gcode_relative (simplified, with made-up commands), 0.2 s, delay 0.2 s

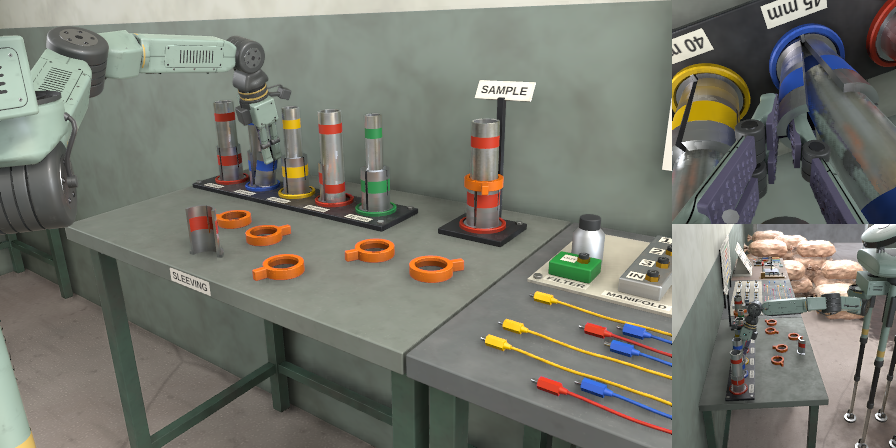R 896 279 92, 32 13 -94, 26 94 22, 9. Base. Camera -59 -757 412, 71 62 -34, 65 -76 -5

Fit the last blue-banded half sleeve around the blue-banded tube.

G91 G1 X0.0 Y-0.7 Z-0.7 A0.0 B0.0 C0.0 S0.1
